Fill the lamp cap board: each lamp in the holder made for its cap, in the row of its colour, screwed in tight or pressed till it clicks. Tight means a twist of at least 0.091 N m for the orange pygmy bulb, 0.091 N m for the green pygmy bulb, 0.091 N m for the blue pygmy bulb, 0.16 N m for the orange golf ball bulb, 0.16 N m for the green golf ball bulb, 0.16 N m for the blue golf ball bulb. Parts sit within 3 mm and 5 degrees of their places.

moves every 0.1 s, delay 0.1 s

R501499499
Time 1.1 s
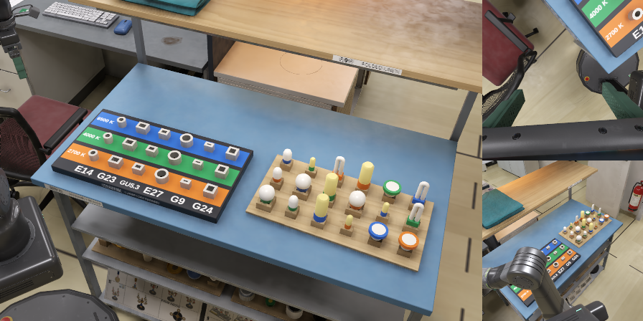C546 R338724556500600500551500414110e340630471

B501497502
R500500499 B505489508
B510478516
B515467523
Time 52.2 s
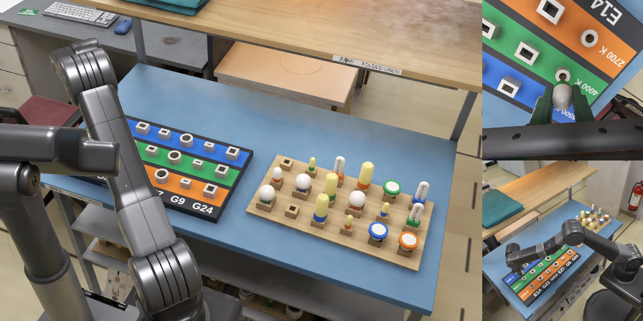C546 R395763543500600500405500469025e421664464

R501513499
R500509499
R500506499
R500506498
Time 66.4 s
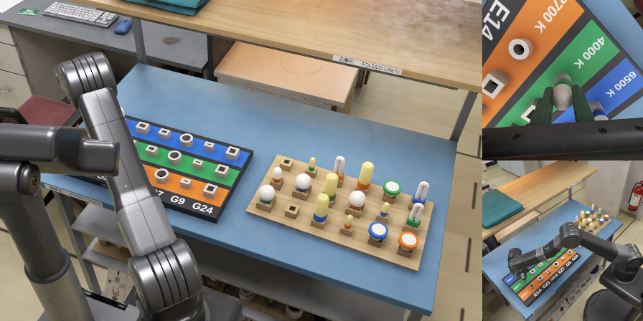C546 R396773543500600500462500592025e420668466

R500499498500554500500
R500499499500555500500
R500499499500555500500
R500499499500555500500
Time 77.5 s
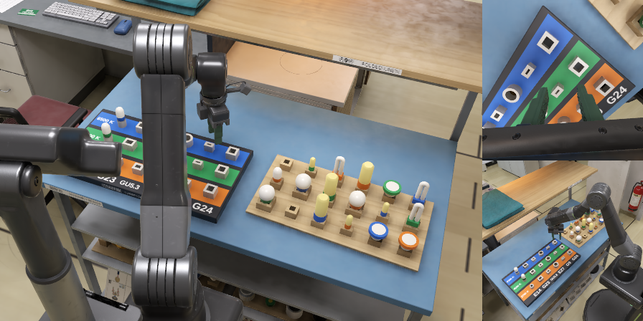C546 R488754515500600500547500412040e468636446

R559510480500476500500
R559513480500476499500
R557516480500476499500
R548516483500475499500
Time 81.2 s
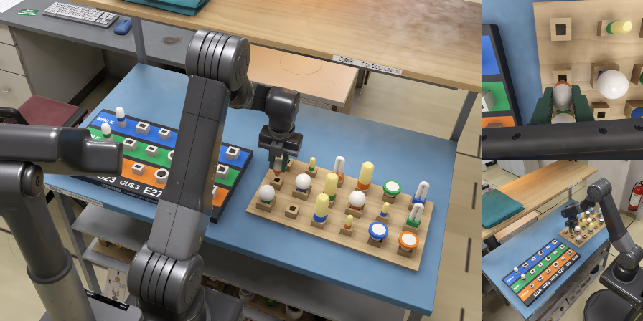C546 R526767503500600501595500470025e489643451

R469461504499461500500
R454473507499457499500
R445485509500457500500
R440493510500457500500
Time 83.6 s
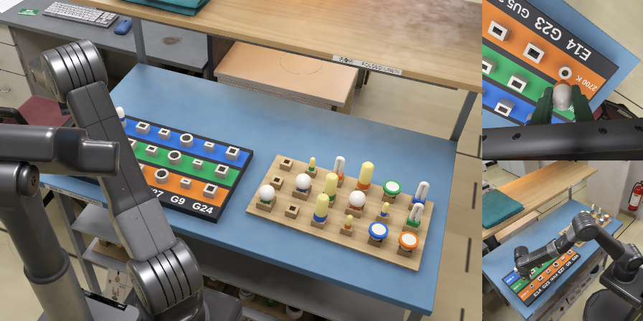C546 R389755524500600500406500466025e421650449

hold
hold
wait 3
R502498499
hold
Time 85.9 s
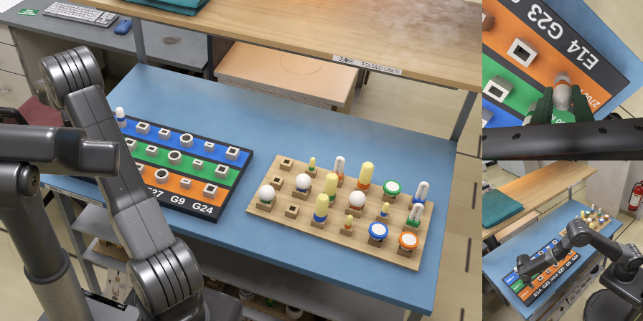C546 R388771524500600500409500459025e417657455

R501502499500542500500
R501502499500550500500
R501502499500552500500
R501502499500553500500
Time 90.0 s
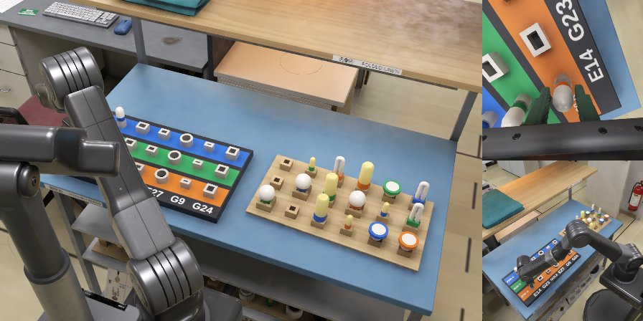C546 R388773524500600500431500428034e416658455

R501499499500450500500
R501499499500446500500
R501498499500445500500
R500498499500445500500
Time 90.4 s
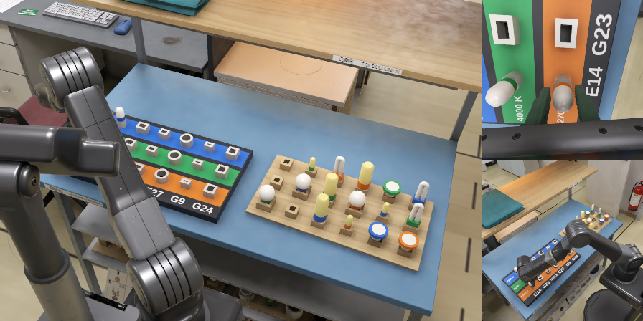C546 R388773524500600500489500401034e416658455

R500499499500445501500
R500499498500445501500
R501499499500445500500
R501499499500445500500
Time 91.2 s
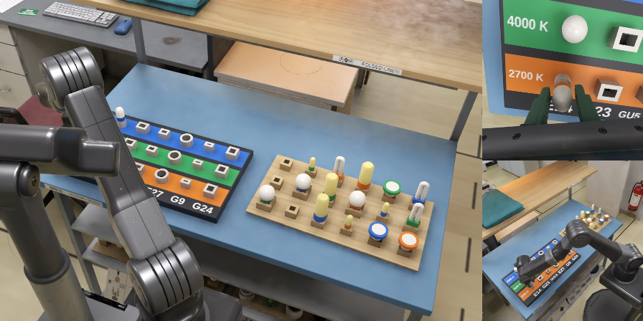C546 R388772524500600500600500509034e416658455

R501499498500445500500
R501499498501445500500
R501499499501445500500
R500499499500445500500
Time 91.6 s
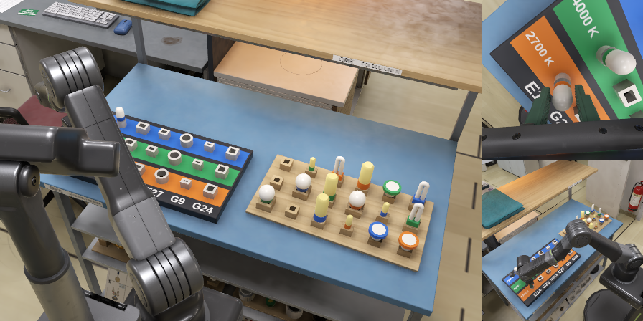C546 R388772524500600500568500573034e416658455

R500499499500445500500
R501499499500445500500
R501498499500458500500
R501499499500480500500
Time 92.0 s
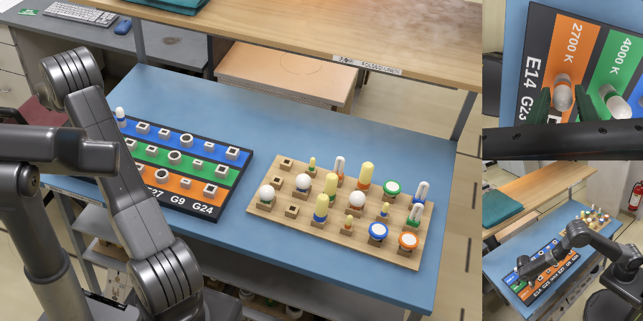C546 R388772524500600500491500600034e416658455

hold
hold
R500499499500500500483
hold
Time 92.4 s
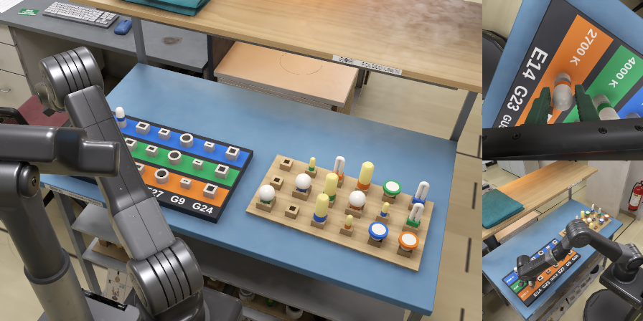C546 R388772524500600500474500597034e416658455

hold
hold
hold
hold
R501499499501513500500
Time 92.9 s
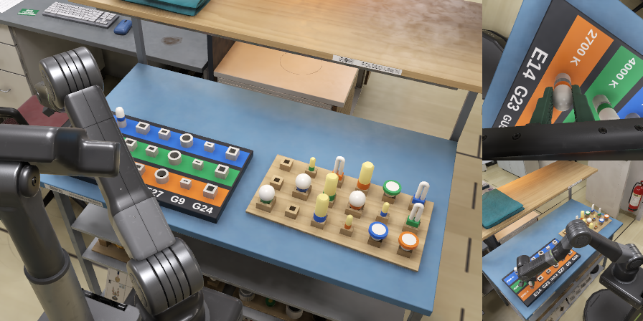C546 R388772524500600500474500596025e416658455

R501499499501535500500
R501499499500550500500
R501499499500554500500
R501499499500555500500
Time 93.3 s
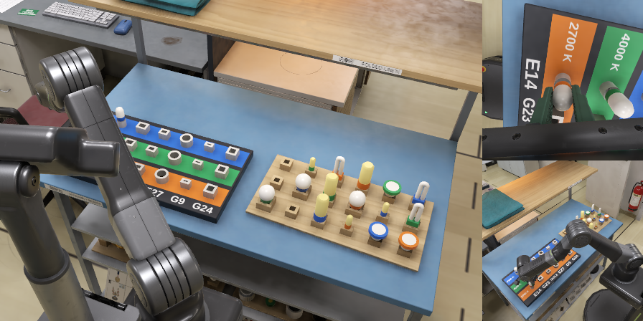C546 R388772524500600500518500598025e416658455

R501499499500555500500
R501499499500555500500
R501499499500555500500
R501499499500555500500
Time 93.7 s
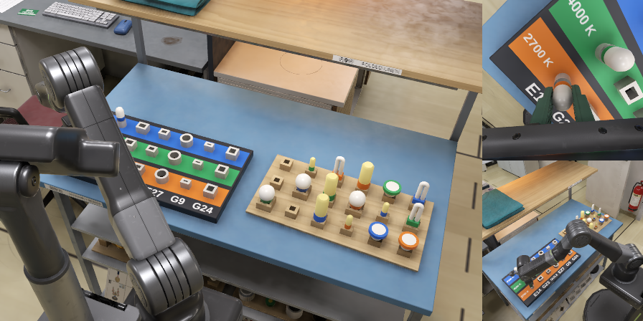C546 R388773524500600500585500553025e416658455

R501499499500555500500
R501499499500556500500
R501499499500556500500
R501499499500555500500
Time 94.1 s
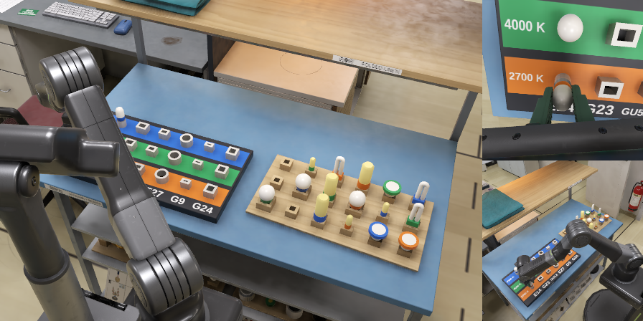C546 R388773524500600500596500472025e416658455

R501499499500555500500
R501499499500555500500
R501499499500555500500
R501499499500555500500
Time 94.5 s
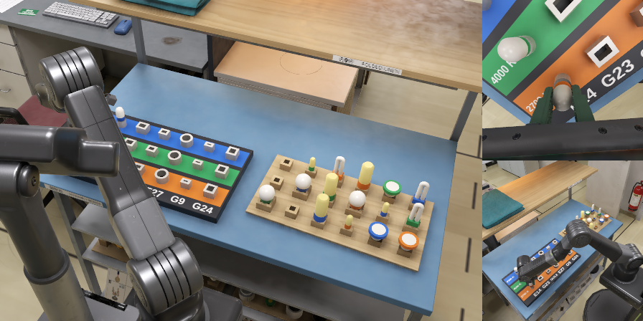C546 R388773524500600500544500410025e416658455

R501499499500555500500
R501499499500555500500
R501499499500555500500
R501499499500542500510
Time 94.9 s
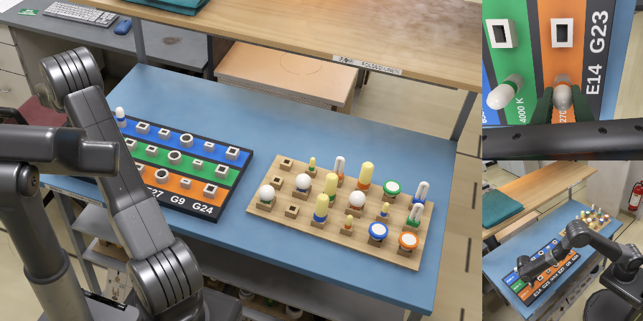C546 R388773524500600500463500407025e416658455

R501499499500519500509
hold
hold
hold
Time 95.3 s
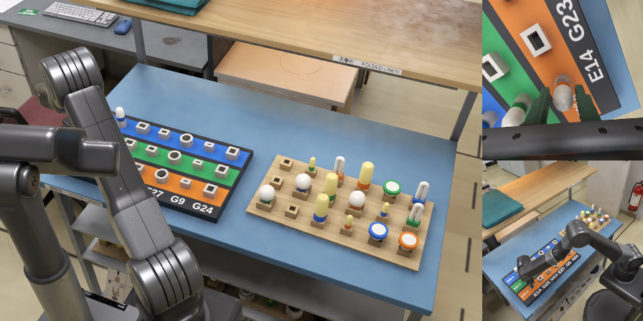C546 R388773524500600500431500428035e416658455

hold
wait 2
R500499499500477500500
R500499499500454500500
R500499498500446500500
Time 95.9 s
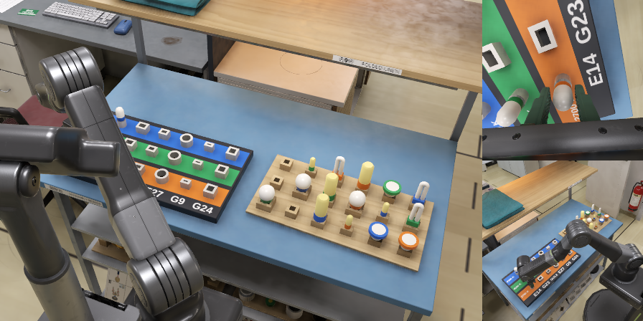C546 R388773524500600500450500413034e416658455

R501498498500445500500
R501498499500445500500
R501499499500446500500
R500500499500446500500
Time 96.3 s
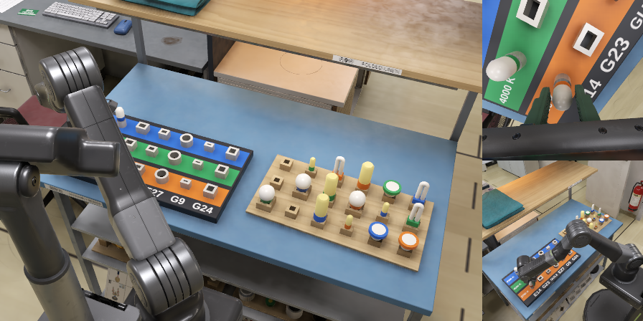C546 R388773524500600500530500405034e416658455

R500499499500446500500
R500499499500446500500
R501499499500445500500
R501499499500445500500
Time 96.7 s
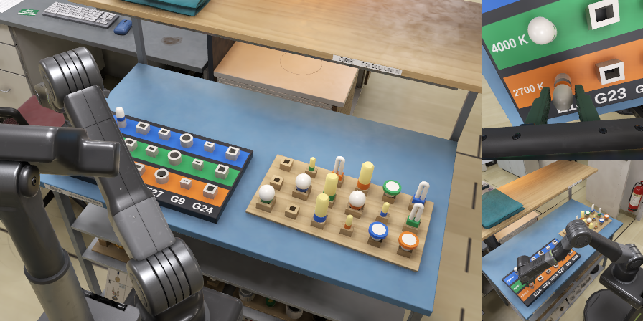C546 R388773524500600500590500457034e416658455

R501499499500446500500
R500499499500446500500
R500499499500446500500
R501499499500445500500
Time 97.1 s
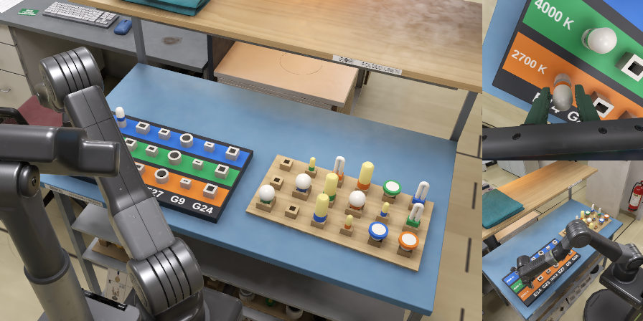C546 R388773524500600500593500537034e416658455

R501499499500445500500
R501499498500446500500
R500499498500446500500
R500499499500446500500
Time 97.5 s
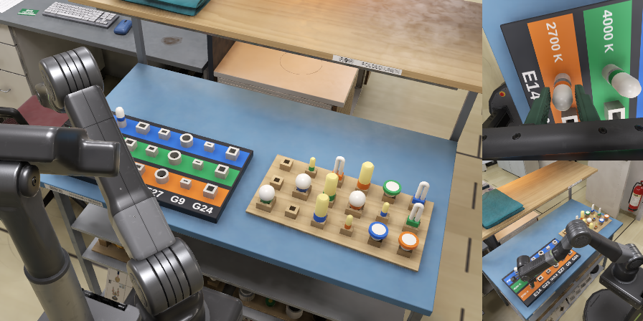C546 R388773524500600500525500597034e416658455

R501499499500445500500
R501499499500445500500
R501499499500450500500
R500499499501469500500
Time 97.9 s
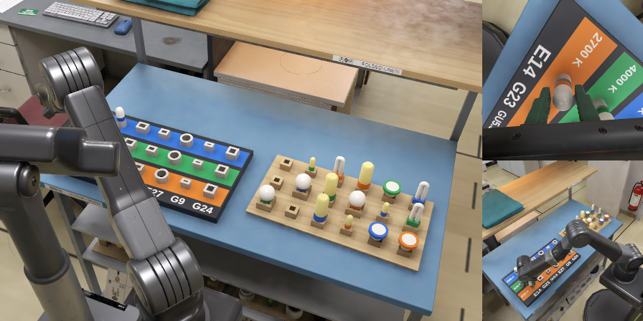C546 R388773524500600500455500590034e416658455

R500499499501489500500
hold
R501499499500500500483
hold
hold
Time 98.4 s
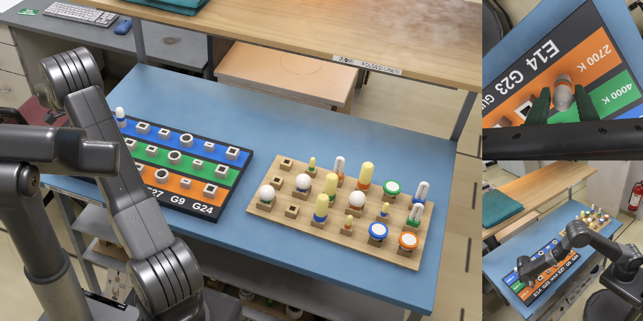C546 R388773524500600500440500580034e416658455

hold
hold
hold
R500499499500504500500
R500499499500523500500
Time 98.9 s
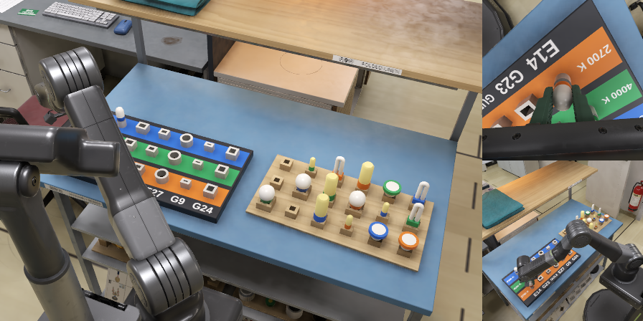C546 R388773524500600500440500580025e416658455

R500499499500543501500
R501499499500553501500
R501499499500555500500
R500499499500555500500
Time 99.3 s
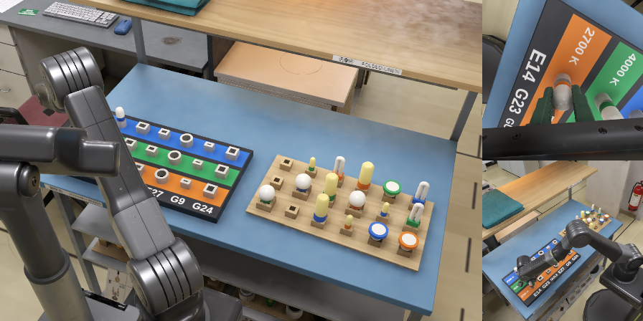C546 R388773524500600500500500600025e416658455

R500499499500554500500
R500499499500554500500
R501499499500555500500
R501499499500555500500
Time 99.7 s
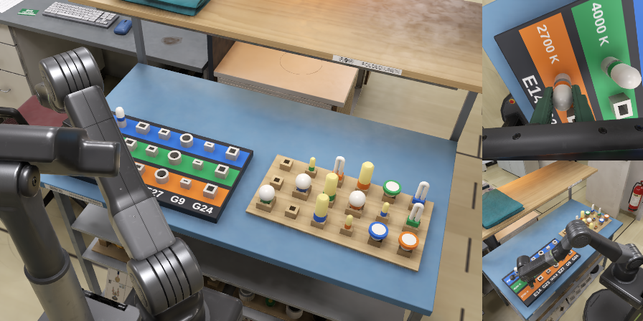C546 R388773524500600500566500575025e416658455

R501499499500554500500
R501499499500554500500
R501499499500555500500
R501499499500555500500
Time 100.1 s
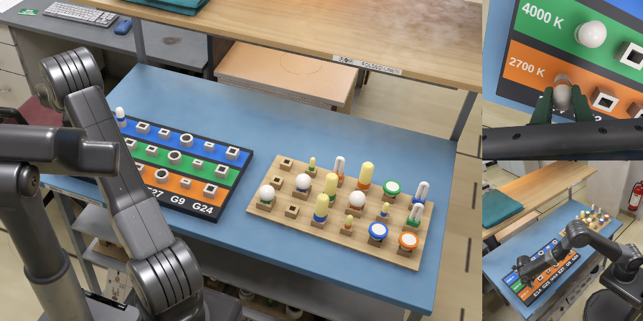C546 R388773524500600500600500491025e416658455

R501499499500555500500
R501499499500554500500
R501499499500554500500
R501499499500555500500
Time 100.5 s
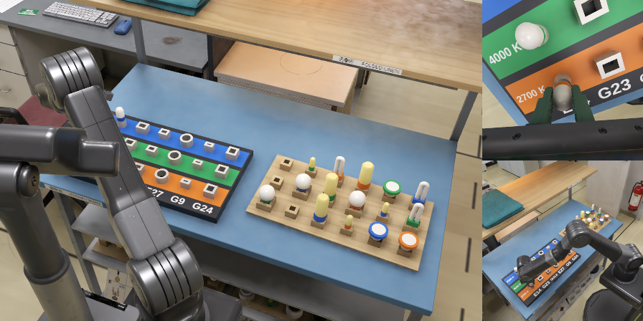C546 R388773524500600500569500428025e416658455

R501499499500555500490
R501499499500554500500
R501499499500554500500
R501499499500555500500
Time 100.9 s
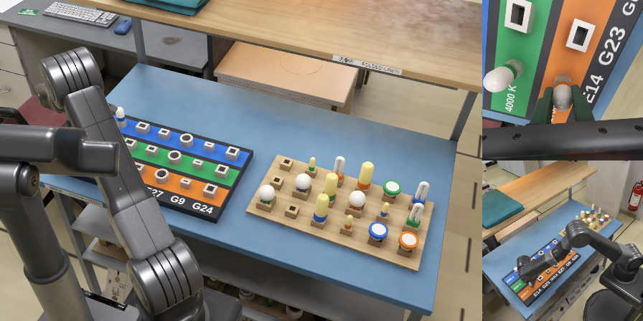C546 R388773524500600500493500400025e416658455

R501499499500551500510
R501499499500531500509
R501499499500509500500
hold
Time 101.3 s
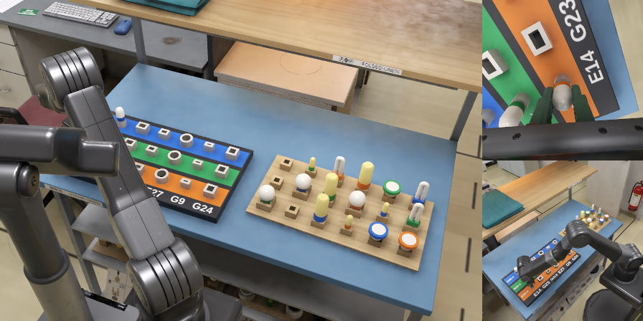C546 R388773524500600500432500427026e416658455

hold
hold
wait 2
R500499498500477500500
R500499498500454500500
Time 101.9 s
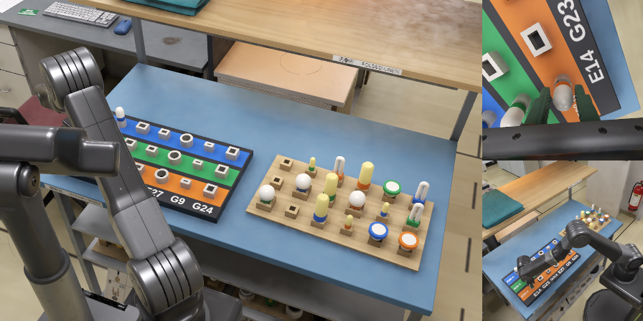C546 R388773524500600500435500424034e416658455

R500499499500446500500
R501499499500445500500
R501499499500445500500
R501498499500445500500
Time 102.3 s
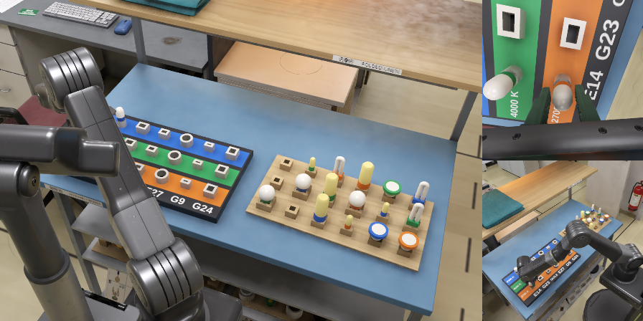C546 R388773524500600500501500400034e416658455

R500499499500445500500
R500499499500445500500
R500499499500446500500
R501499499500446500500
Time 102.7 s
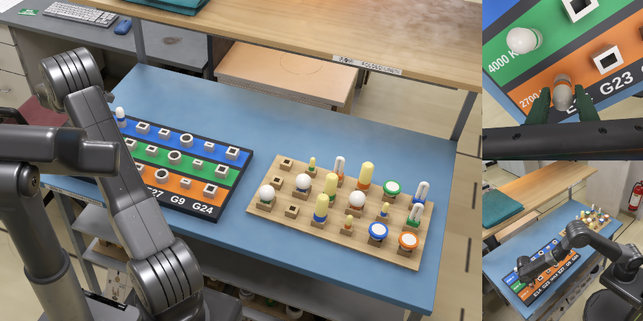C546 R388773524500600500575500434034e416658455

R501499499500445500500
R501499499500445500500
R500499499500445500500
R500499499500445500500
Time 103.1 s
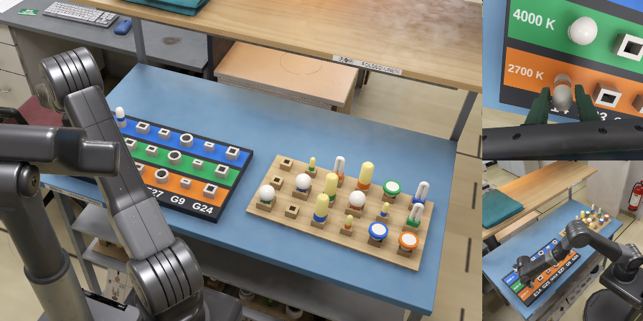C546 R388773524500600500598500520034e416658455

R501499499500445500500
R501499499500445500500
R501499498500446500500
R500499498500446500500
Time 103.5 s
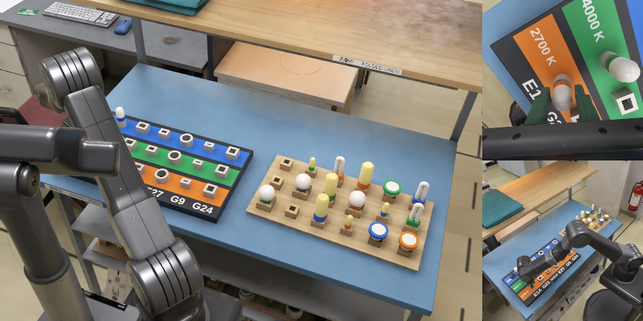C546 R388773524500600500559500581034e416658455

R500499499500445500500
R501499499500445500500
R501499499500445500500
R501499499500449500500
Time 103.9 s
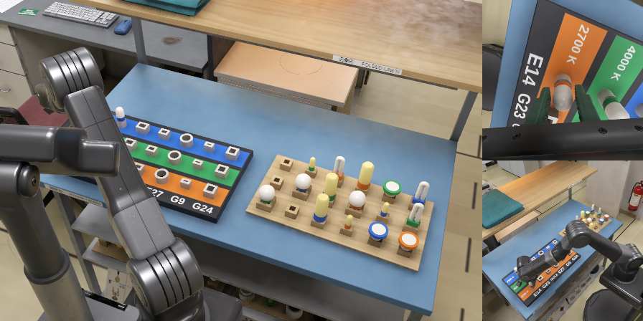C546 R388773524500600500471500596034e416658456

R500499499500468500500
hold
hold
R501499499501500500483
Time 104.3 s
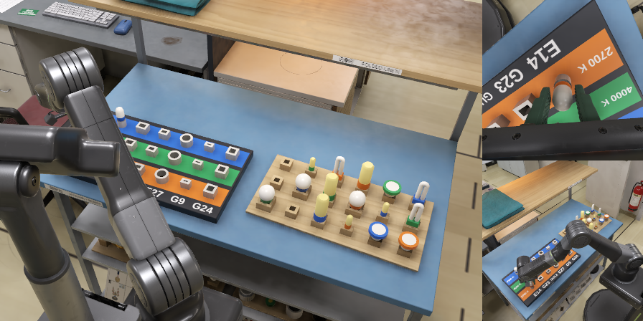C546 R388773524500600500437501577034e416658456

hold
hold
hold
hold
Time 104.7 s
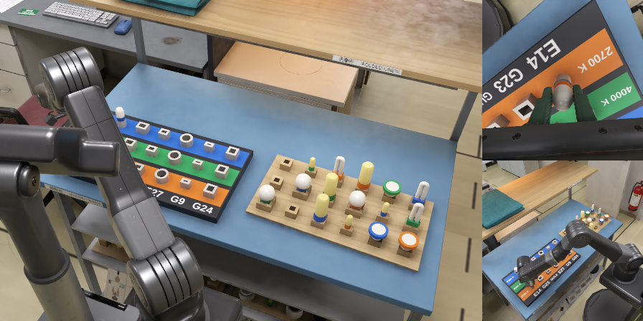C546 R388773524500600500436500577025e416658455

hold
R500499499500504501500
R500499499500523501500
R500499499500544500500
R500499499500554500500
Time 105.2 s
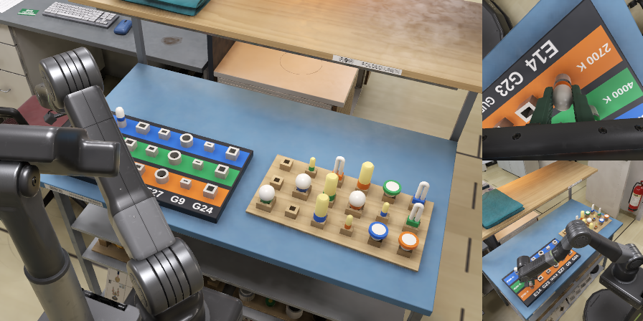C546 R388773524500600500449500586025e416658455

R500499499500555501500
R501499499500555501500
R501499499500555500500
R500499499500555500500
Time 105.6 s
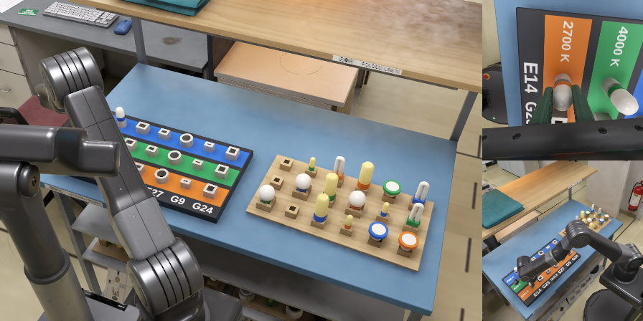C546 R388773524500600500528500596025e416658455

R500499499500555500500
R500499499500555500500
R501499499501555500500
R501499499501555500500
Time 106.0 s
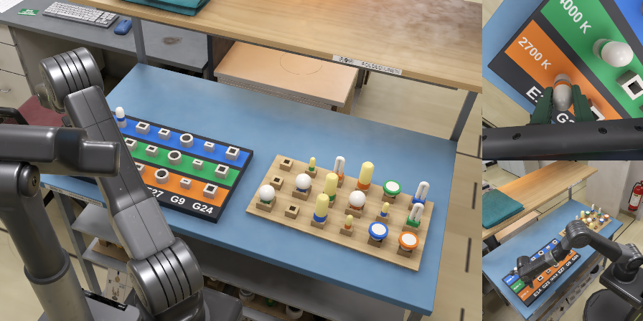C546 R388774524500600500590500544025e416658456

R501499499500555500500
R501499499500555500500
R501499499500555500500
R501499499500555500500
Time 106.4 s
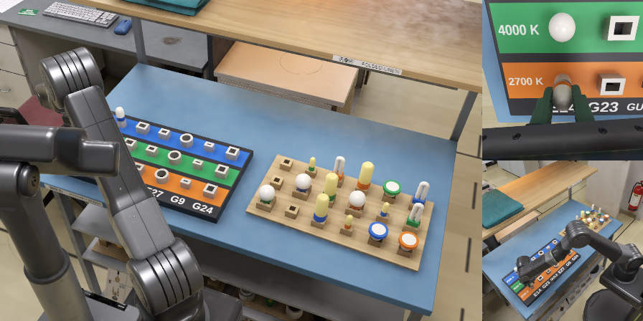C546 R388774524500600500593500463025e416658456

R501499499500555500500
R501499499500555500500
R501499499500556500500
R501499499500556500500
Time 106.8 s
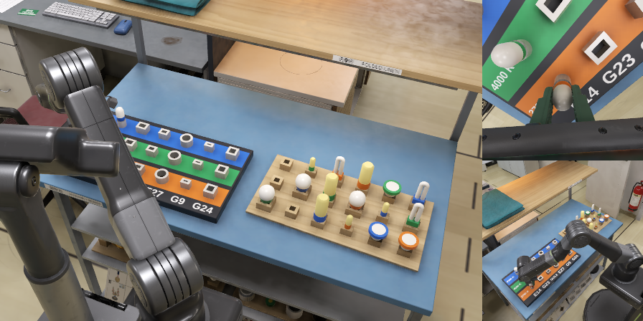C546 R388774524500600500535500406025e416658456

R501499499500554500500
R501499499500547500500
R501499499500540500500
R501499499500530500500
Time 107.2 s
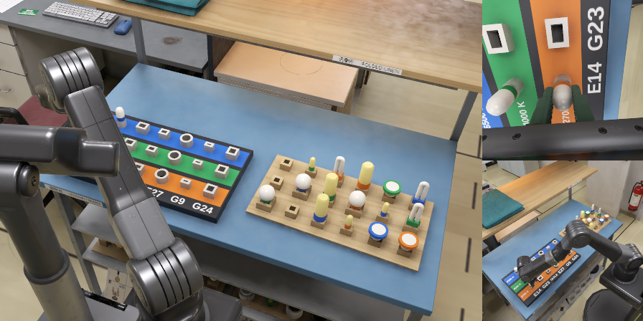C546 R388774524500600500458500409025e416658456

R500499499500521500500
R500499499500513500500
hold
hold
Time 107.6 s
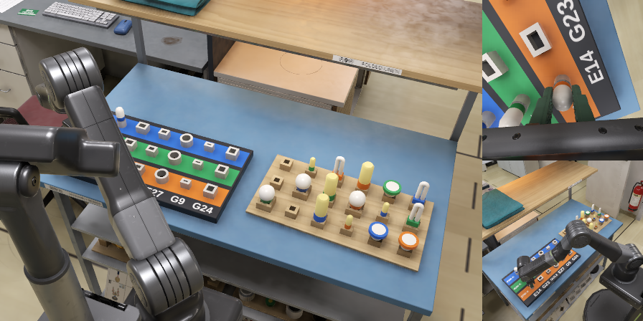C546 R388774524500600500431500427025e416658456

R501499499500501500515
hold
hold
hold
